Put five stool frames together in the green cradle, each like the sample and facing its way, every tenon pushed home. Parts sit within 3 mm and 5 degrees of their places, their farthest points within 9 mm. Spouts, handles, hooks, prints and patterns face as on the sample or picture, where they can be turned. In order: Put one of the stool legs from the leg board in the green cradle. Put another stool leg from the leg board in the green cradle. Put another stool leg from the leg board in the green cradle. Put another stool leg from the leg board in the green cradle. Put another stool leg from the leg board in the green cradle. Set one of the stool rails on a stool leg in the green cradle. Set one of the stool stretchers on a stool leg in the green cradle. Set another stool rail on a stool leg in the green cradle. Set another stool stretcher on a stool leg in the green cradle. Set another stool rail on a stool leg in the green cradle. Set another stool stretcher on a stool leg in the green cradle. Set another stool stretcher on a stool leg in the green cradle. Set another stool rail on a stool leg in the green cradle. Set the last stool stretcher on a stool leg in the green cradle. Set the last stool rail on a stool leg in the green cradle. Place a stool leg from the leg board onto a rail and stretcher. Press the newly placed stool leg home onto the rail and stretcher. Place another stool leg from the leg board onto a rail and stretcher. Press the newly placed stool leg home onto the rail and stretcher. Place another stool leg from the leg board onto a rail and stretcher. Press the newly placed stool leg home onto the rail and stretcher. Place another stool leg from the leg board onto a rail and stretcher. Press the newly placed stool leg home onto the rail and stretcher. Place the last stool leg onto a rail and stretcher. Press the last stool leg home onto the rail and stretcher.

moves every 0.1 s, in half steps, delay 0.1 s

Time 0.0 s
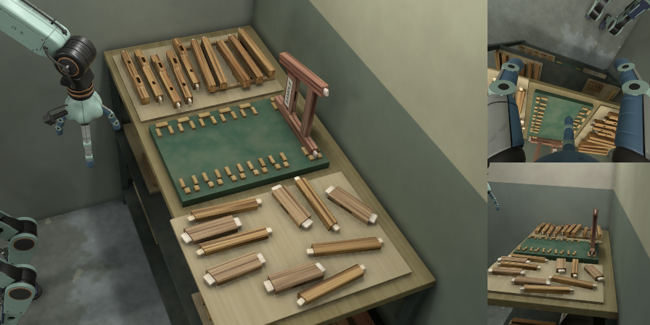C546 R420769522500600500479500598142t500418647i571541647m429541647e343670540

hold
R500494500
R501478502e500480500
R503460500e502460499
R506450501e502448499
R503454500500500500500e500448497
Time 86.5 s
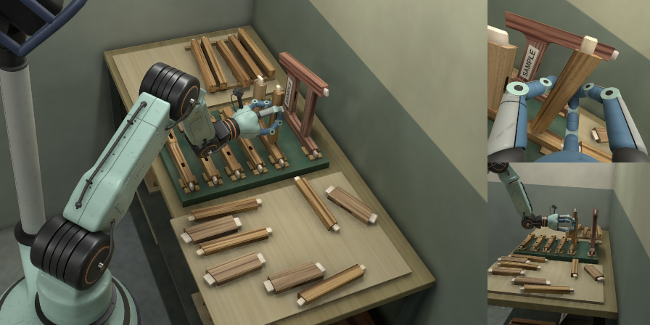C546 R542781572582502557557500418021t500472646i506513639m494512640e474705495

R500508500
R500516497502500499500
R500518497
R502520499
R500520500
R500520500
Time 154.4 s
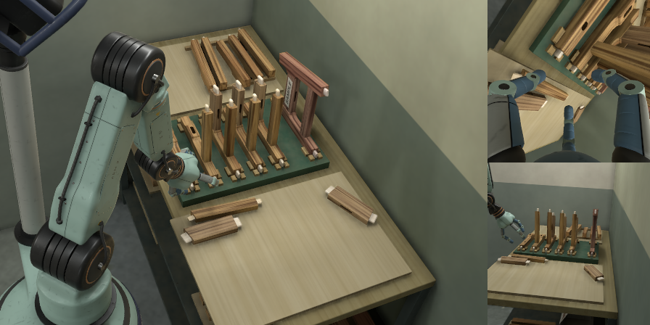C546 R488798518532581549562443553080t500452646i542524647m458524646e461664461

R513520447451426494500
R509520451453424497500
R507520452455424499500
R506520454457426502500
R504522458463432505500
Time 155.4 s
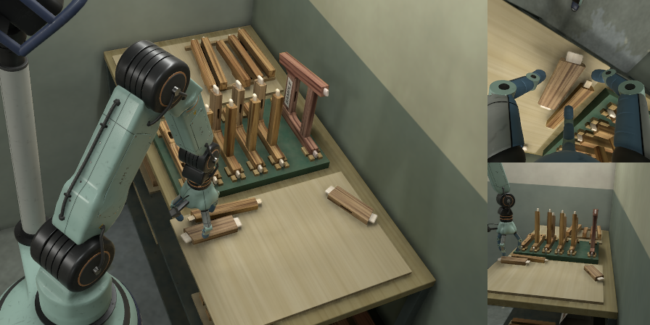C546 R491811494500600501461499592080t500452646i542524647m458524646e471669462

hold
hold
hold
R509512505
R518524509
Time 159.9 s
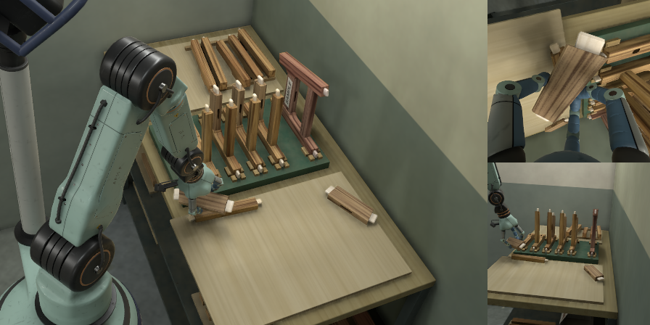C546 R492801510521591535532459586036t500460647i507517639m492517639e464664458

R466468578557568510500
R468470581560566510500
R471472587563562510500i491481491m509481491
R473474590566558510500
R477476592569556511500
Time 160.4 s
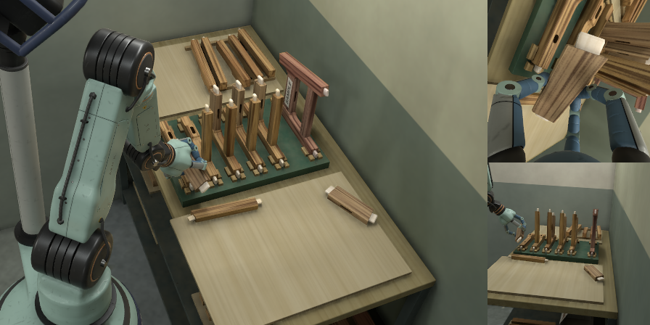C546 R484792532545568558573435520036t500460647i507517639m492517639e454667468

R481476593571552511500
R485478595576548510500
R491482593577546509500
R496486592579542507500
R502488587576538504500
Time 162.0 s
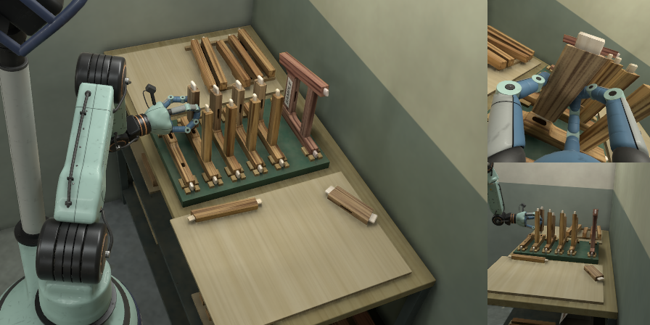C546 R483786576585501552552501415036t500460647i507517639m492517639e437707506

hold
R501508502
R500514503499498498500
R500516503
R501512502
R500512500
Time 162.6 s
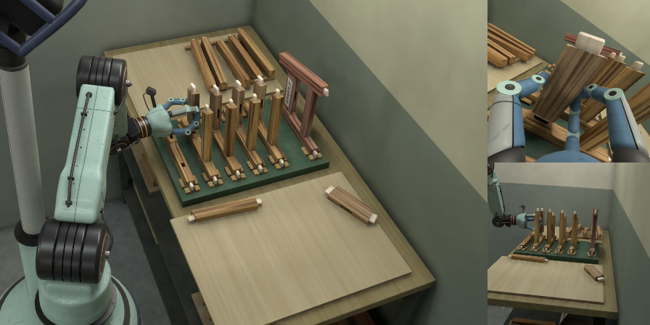C546 R483789577585501553553500415036t500460647i507517639m492517639e437709507

R500512500
hold
hold
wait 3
R499508498
R500516497502500499500
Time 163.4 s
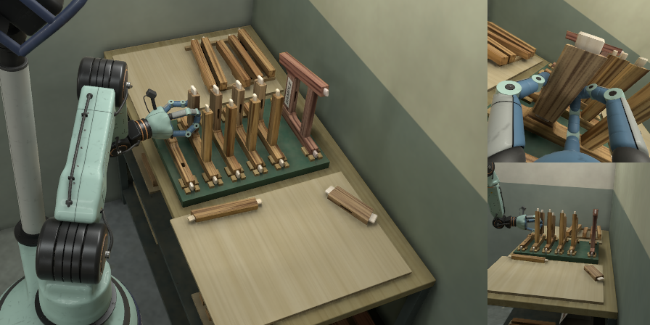C546 R483791577585501553553500415036t500460647i507517639m492517639e437711507

R500522497i490481490m509482491
R502526499
R502526499
R500524497
R500518497
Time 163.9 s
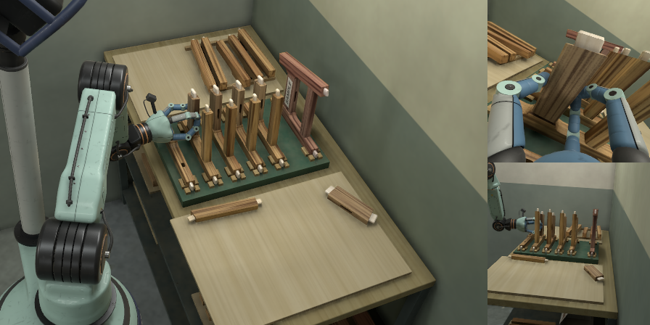C546 R483794577585499553553501415036t500460647i507517639m494517639e437715509

hold
R502514499
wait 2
R500506500t500527491i490489493m507489494
R500500500t500509498i497495498m502495498
R500498500t500499500i501500500m499500500
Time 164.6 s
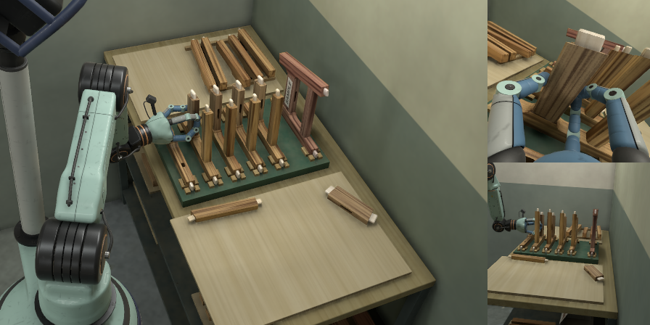C546 R483795576585499553553501415035t500460647i507517639m495517638e437715509

Rt500497500i503501500m498501500
Rt500495500i505502501m496502501
Rt500486500i526511506m472509506
Rt500486500i534509507m464509507
Rt500495499i527505505m473505505
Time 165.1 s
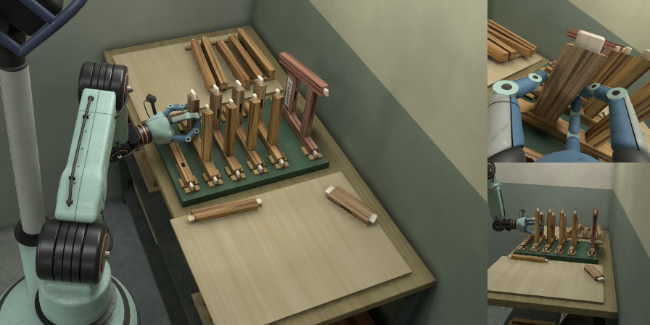C546 R483795576585500553553500415050t500452647i514521641m487521641e437715509

R500500500t500505500i514499502m487500502
Rt500507500m496498501
hold
hold
Rm499500500
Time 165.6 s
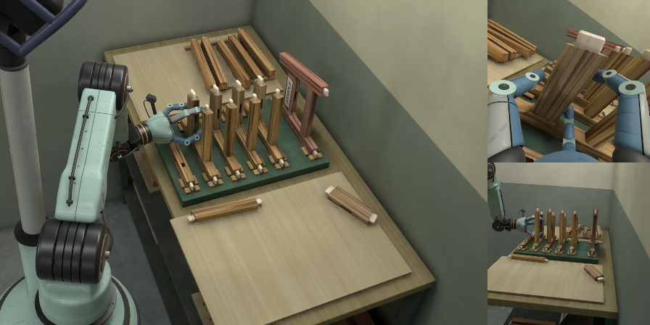C546 R483795577585500553553500415081t500451647i541525647m459524647e437715509

hold
R496500498i501499500
R481500493
R462500482497498500500
R446500472482490500500
R443498462463480499500t500506500i495497500m505497500
R458498452443468500500t500503500i496498500m504498500
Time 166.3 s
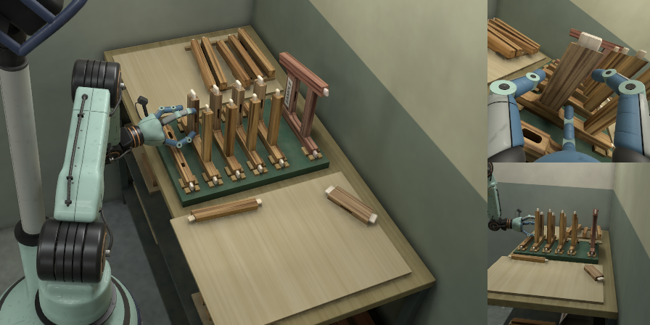C546 R475795573583503556556496417081t500451647i542524647m458524646e432711508

R479500447429462499500t500514498i482490497m517490497
R501502442423458498500t500505500i495498500m504497500
R516504438424456496500t500505500i496498500m504498500
R528506433425452494500t500506499i493496499m507496499
R536506434428448495500t500517495i479488492m521488492
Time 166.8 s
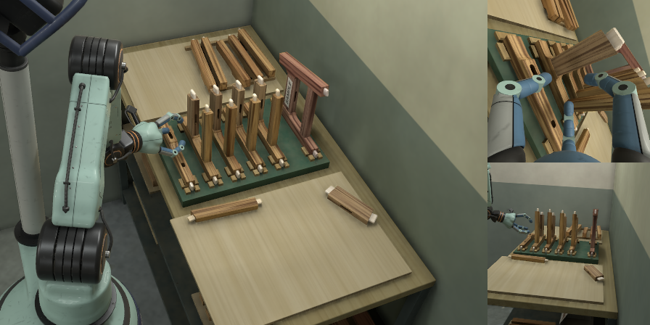C546 R470796559561540568578453458059t500461646i532518646m468519646e439687494

R542506434434444492500t500505499i494497499m506497499
R545506435437440490500t500495502i508505503m492504503
R546508436439436489500i514508505
R546510439441432489500i509505502
R547510440447430489500
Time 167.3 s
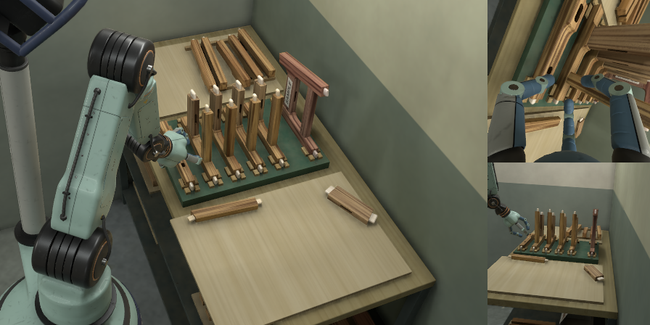C546 R480799541533575557573441535052t500465646i528517646m471517646e456670473

R544512443450428490500m499501500
R541514446451428491500
R538514448452426493500
R535516448455426496500
R533520449457426499500
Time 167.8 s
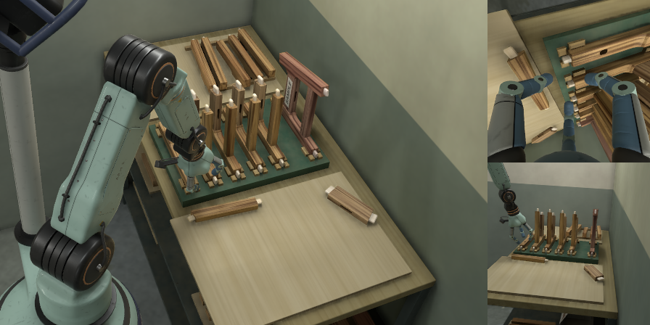C546 R491803525511594531522467592058t500463647i532518646m468519647e465668465

R528524456460434502500
R522528464466446502500
R512530477477466504500
R505530488487482503500
R502520496
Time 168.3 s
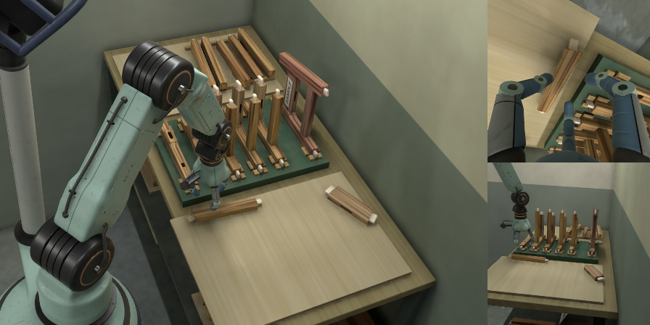C546 R497809514500600503470497595058t500463647i532518646m468519647e472674469

hold
hold
hold
hold
R508520504
R516540507
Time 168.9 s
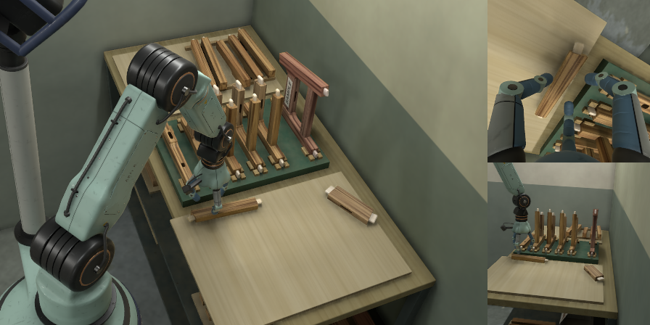C546 R498812513500600500467499595058t500463647i532518646m468519647e474676471

R514548507
R508542504
R504526502
hold
hold
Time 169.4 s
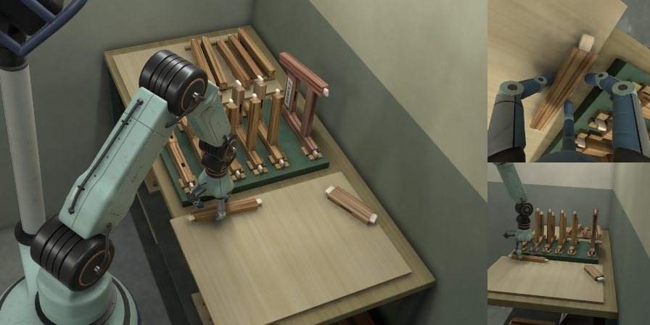C546 R500822514499600500468500595058t500463647i532518646m468519647e478684476

Rt500506500i495497500m506497500
Rt500512500i490494500m511494500
Rt500512500i490494500m511494500
Rt500498500i490494500m509494500
Rt500511495i488492494m512492494
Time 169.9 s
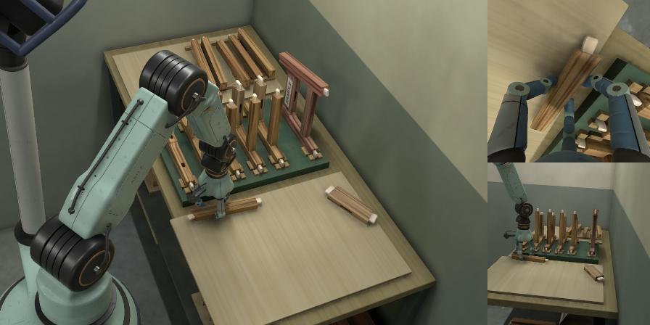C546 R500822514500600501468499595041t500471648i524516647m477515647e478684476

Rt500524488i476484485m524484484
Rt500535481i471481477m530480476
Ri479481483m522480482
Rt500534483i482482484m519481483
Ri483482486m517481485
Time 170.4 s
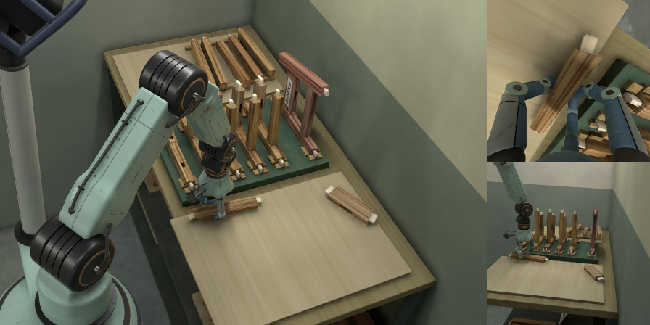C546 R500822514500600501468499595021t500471646i506512639m494512639e478684476

hold
R500496500
R500478500
R497460500502504499500
R491448502515526496500
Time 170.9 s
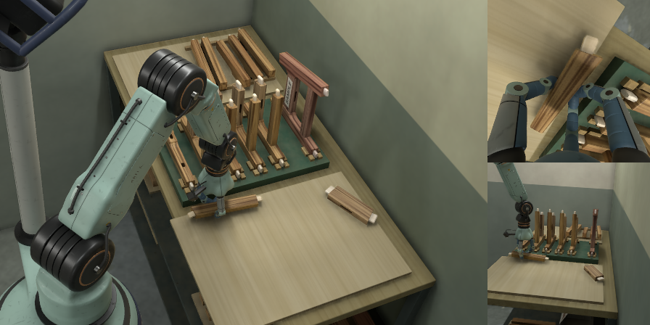C546 R500819515500600501468499595021t500472646i506513640m494513640e478682475

R485442507526552494500
R481444508535568495500
R479452509539572497500
R479454512541574500500
R477454513543574501500
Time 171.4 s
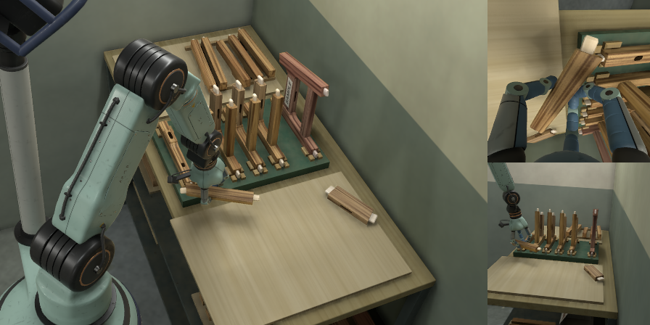C546 R496805517511596526520472594021t500472646i506513640m494513640e469670464

R477454513544574503500
R474454519548574505500
R474454522552568506500
R474454522553566508500
R474454524557564510500
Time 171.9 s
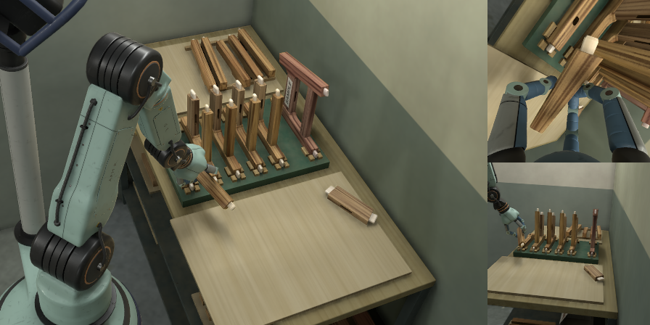C546 R490792523534579551571443541021t500472646i506513640m494513640e459662458

R472456526560562510500
R472456529563558510500
R473456533567554509500
R472458536570550507500
R473462540572546505500
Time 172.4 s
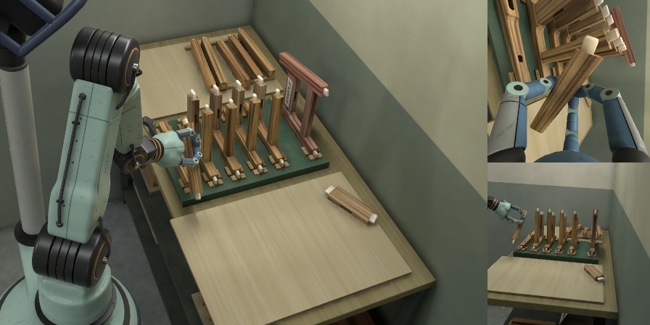C546 R484779531559550563579450465021t500472646i506513640m494513640e450663464

R474468544575540503500
R476476546577536499500
R481494547568530498500
R487510544556522495500
R495524528536514496500
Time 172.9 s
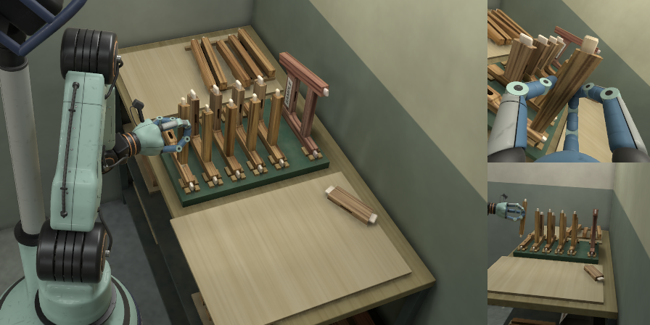C546 R478772542580510560560492421021t500472646i506513640m494513640e437678486

R499530511516506497500
R500520503504502499500
hold
hold
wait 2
R498508501500502500500
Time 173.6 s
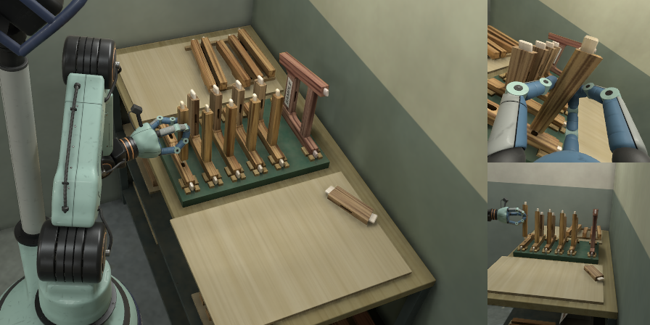C546 R477776544583502556556501417021t500472646i506513640m494513640e434689496

R498514501499504498500
R498516501
R498514501
R500512500
R500510500
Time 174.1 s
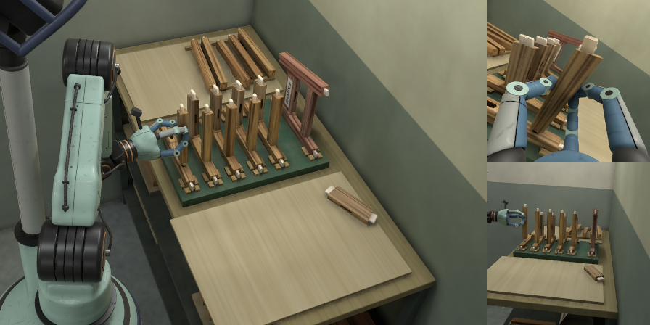C546 R477779545584501555555500416021t500472646i506513640m494513640e433692498

R500508500
R500504503
hold
R500500500
hold
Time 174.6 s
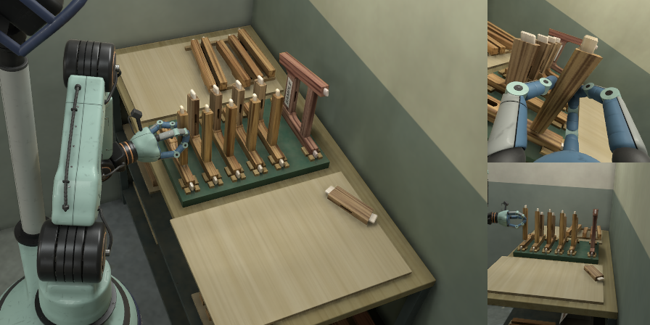C546 R477781545584501555555500416021t500472646i506513640m494513640e433694499

hold
R502508499
R502516499501500502500
R502520499
R502520499500500500500
R500520500
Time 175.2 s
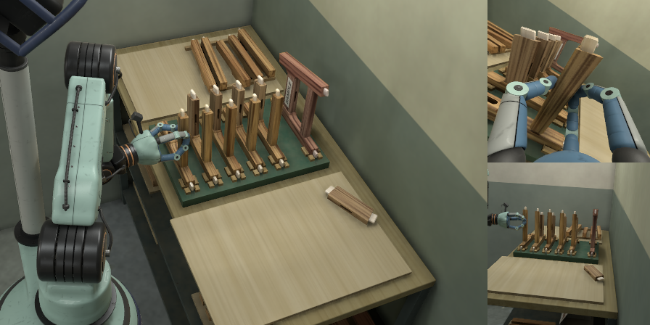C546 R477783545584501555555501416021t500472646i506513640m494513640e434696500

R500520500
hold
hold
hold
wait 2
R500506500t500530485i484486487m514486487
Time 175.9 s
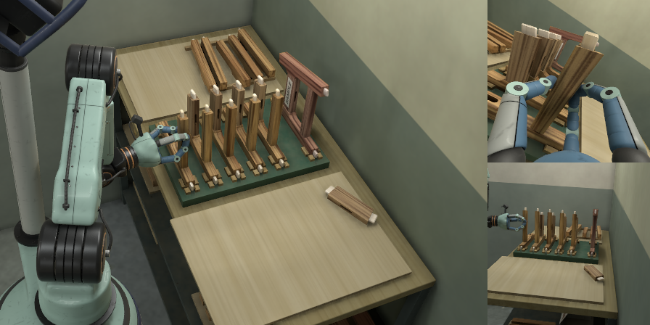C546 R477785545584500555555502416021t500471646i507512640m497512640e433698502

R498500501t500516494i498495498m500495498
Rt500498499i516506505m482506505
R500500500t500491500i523509506m475510506
Rt500490500i526509506m473510506
Rt500492501i519503503m480503503
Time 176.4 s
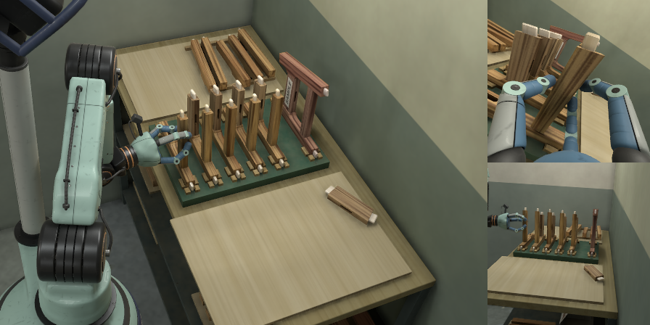C546 R477785545584501555555501416044t500467646i522518645m479519645e433698501

Rt500498501i507499501m492498502
Rm499497500
Ri498499500
Rt500501500
Ri499499500
hold
R497500500t500494500i505503500m495503500
R481500493t500489500i510506500m490505500
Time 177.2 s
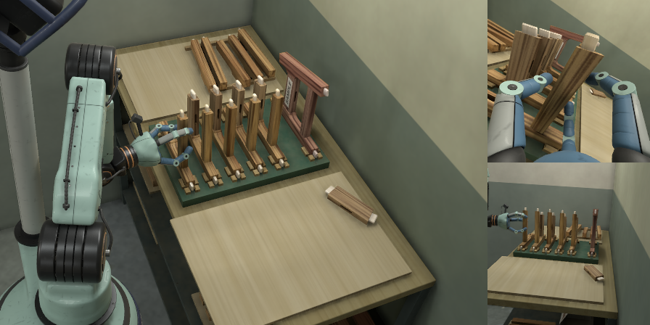C546 R477785545584501555555500416059t500463647i532519647m468519646e433697501

R462500482
R446502467494494505500
R446506454487486513500
R480512441486490527500
R529518435487500544500
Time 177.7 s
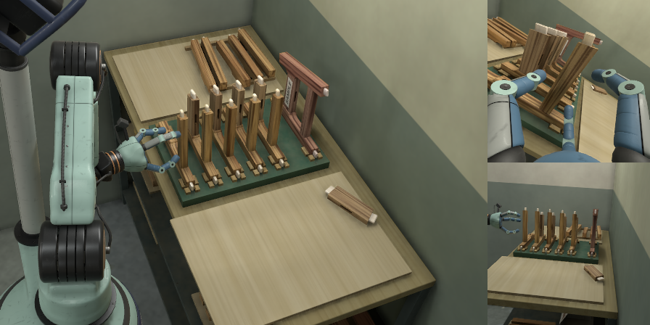C546 R467785538580508559559499419080t500452647i542524647m458524646e425694498

R573522437497514562500
R602522444506526573500
R615520454512536574500
R619518461516540570500
R621518470520540564500
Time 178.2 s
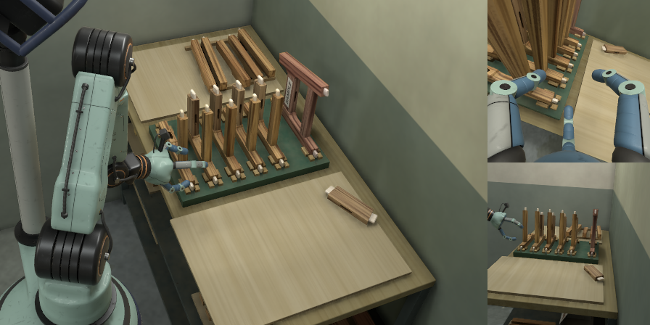C546 R486792523572550548539529412081t500452647i542524647m458524646e447674481

R623516476518540560500
R625514482517538556500
R627514484515534553500
R625514488511528548500
R627514491509526545500
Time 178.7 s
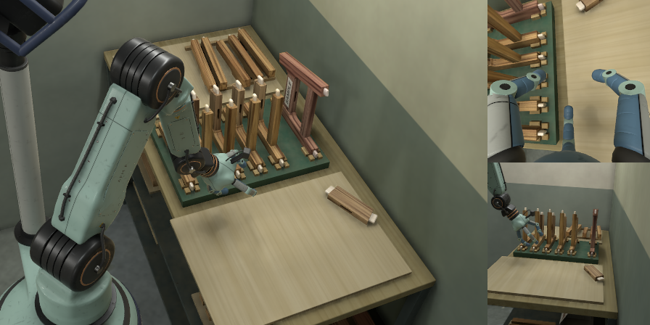C546 R519797517551578537484550415081t500452647i542524647m458524646e470669462

R627512494505522540500
R625512495499518537500
R627512499496514532500
R629512502491512530500
R626512508489510525500
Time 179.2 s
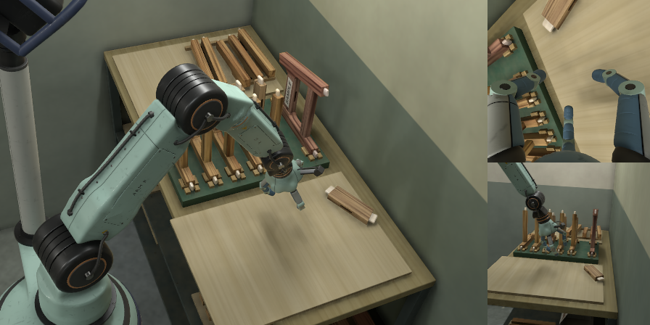C546 R554801515525592531451539422081t500452647i542524647m458524646e490680459

R623512510486510517500
R615510514482512510500
R605510514484512503500
R590514514490510498500
R575518513495510494500
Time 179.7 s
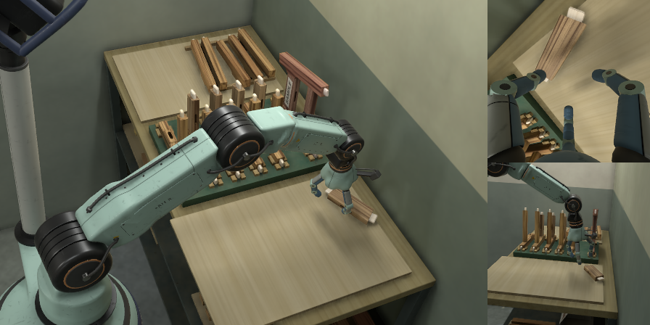C546 R585805517513598515438520424081t500452647i542524647m458524646e509710465

R550520510498506491500
R525520508
R509512505502500496500
hold
hold
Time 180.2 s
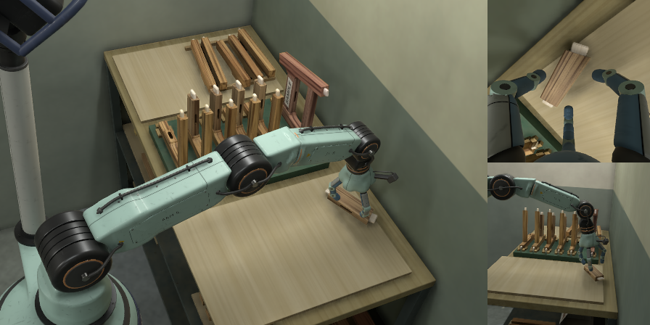C546 R596810519517598512435520427081t500452647i542524647m458524646e513729467

hold
hold
hold
R494520508503500503500
R487540513505498506500
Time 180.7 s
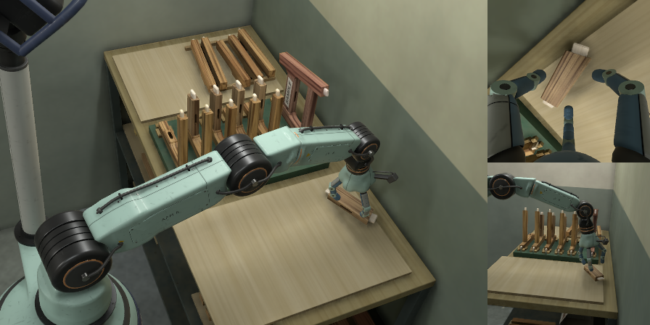C546 R596811519517598513435521427081t500452647i542524647m458524646e513728467

R489550512504498505500
R494544508504498502500
R495530504
R499510498501500502500
R494500492498500504500
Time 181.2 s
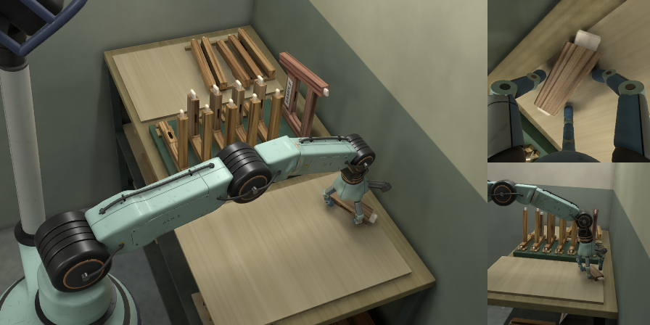C546 R594821521514598516436521427081t500452647i542524647m458524646e514735468

R487496485494500505500
R481494480491500508500
R477496475489500509500
R474500469486500511500
R469504466484500516500
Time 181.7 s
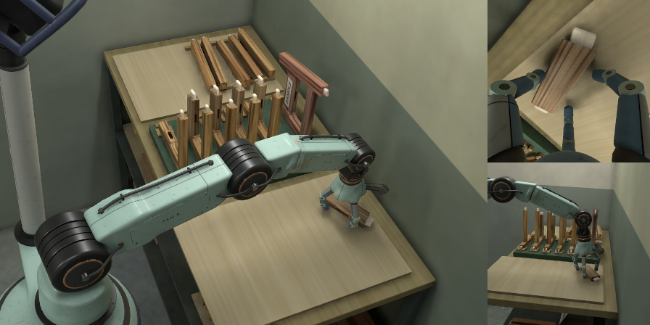C546 R589820516508599509434512425081t500451647i542524647m458524646e514731467

R474504472487500513500
R485500482491500508500
hold
R498500501
R500500503498500501500
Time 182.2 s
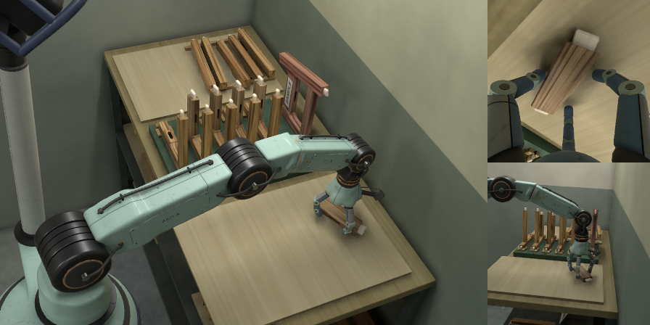C546 R585820511500600501434501425081t500451647i542524647m458524646e514731467

hold
hold
R503504500
R503508500
R501508502
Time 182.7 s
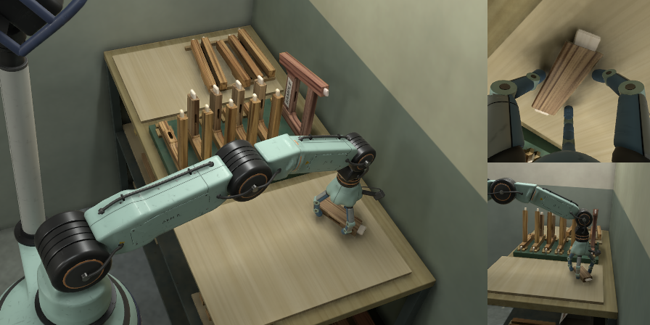C546 R585821511500600500434500425081t500452647i542524647m458524646e514733467

R501506502
hold
R500502500
Rt500506500i495497500m505497501
Rt500512500i490494500m511494501
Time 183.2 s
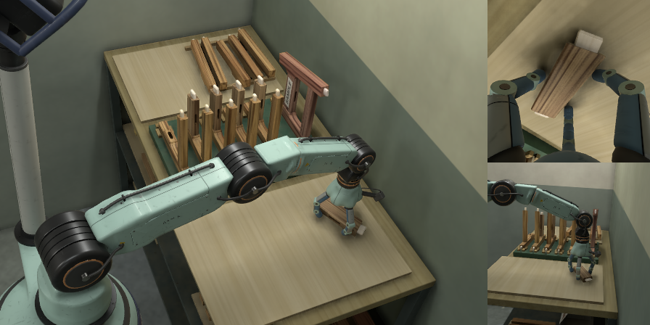C546 R585822511500600500434500425081t500452647i542524647m458524646e514735467

Rt500512500i490494500m511494500
Rt500499500i489494500m511494500
Rt500507498i494495498m507495498
Rt500521494i481487493m520486492
Rt500535487i471481484m530480483
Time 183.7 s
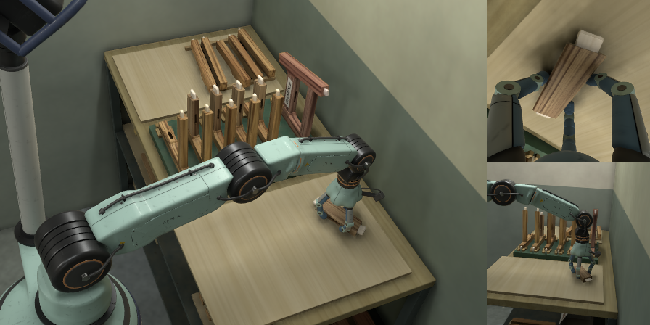C546 R585822511500600500434500425059t500458647i530519646m471518647e514734467

Rt500538484i469478481m531477480
R500500500t500541482i478476485m522475484
Rt500538484i483479487m518478486
Ri489479490m512478489
Ri489478490m512477489
